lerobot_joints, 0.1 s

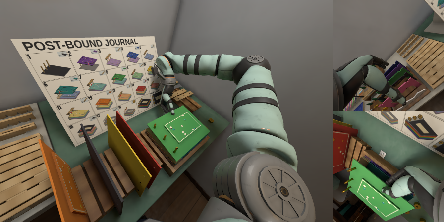R joints 114 89 -110 92 -90 131 163, 394 -349 91, -95 29 -14, 17 9 -98, 0, tips 14 35 104, 16 46 106, 3 45 104. L joints 92 105 -31 134 132 -105 92, 430 270 233, 0 0 -100, -100 0 0, 81, tips 13 10 103, 18 -89 104, 3 -90 105. Torso joints 111. Base. Head -44 32. Camera 223 -63 411, 41 -59 -69, -66 -72 22
{"right_j1.pos": 114.1, "right_j2.pos": 89.4, "right_j3.pos": -110.2, "right_j4.pos": 92.1, "right_j5.pos": -90.1, "right_j6.pos": 130.7, "right_j7.pos": 163.2, "right_grip.pos": 0, "right_thumb_x.pos": 13.5, "right_thumb_y.pos": 35.4, "right_thumb_z.pos": 103.7, "right_index_x.pos": 16.4, "right_index_y.pos": 45.6, "right_index_z.pos": 105.6, "right_middle_x.pos": 3.1, "right_middle_y.pos": 44.7, "right_middle_z.pos": 104.5, "left_j1.pos": 91.5, "left_j2.pos": 105.3, "left_j3.pos": -31.1, "left_j4.pos": 133.7, "left_j5.pos": 131.6, "left_j6.pos": -105.2, "left_j7.pos": 92.5, "left_grip.pos": 100, "left_thumb_x.pos": 12.7, "left_thumb_y.pos": 10.3, "left_thumb_z.pos": 103.3, "left_index_x.pos": 17.8, "left_index_y.pos": -89.0, "left_index_z.pos": 104.3, "left_middle_x.pos": 3.4, "left_middle_y.pos": -89.5, "left_middle_z.pos": 105.2, "t1.pos": 110.7, "forward.pos": 0.0, "left.pos": 0.0, "turn_left.pos": 0.0, "pan.pos": -44.2, "tilt.pos": 31.5}

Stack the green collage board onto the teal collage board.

{"right_j1.pos": 114.2, "right_j2.pos": 89.4, "right_j3.pos": -110.0, "right_j4.pos": 91.5, "right_j5.pos": -90.2, "right_j6.pos": 130.6, "right_j7.pos": 162.8, "right_grip.pos": 0, "right_thumb_x.pos": 15.5, "right_thumb_y.pos": 46.4, "right_thumb_z.pos": 99.7, "right_index_x.pos": 16.3, "right_index_y.pos": 38.6, "right_index_z.pos": 103.6, "right_middle_x.pos": 3.1, "right_middle_y.pos": 41.7, "right_middle_z.pos": 103.5, "left_j1.pos": 91.6, "left_j2.pos": 105.1, "left_j3.pos": -31.1, "left_j4.pos": 133.7, "left_j5.pos": 131.6, "left_j6.pos": -105.4, "left_j7.pos": 92.6, "left_grip.pos": 100, "left_thumb_x.pos": 12.7, "left_thumb_y.pos": 10.3, "left_thumb_z.pos": 103.3, "left_index_x.pos": 17.8, "left_index_y.pos": -89.0, "left_index_z.pos": 104.3, "left_middle_x.pos": 3.4, "left_middle_y.pos": -89.5, "left_middle_z.pos": 105.2, "t1.pos": 110.7, "forward.pos": 0.1, "left.pos": 0.1, "turn_left.pos": 0.0, "pan.pos": -44.2, "tilt.pos": 31.5}
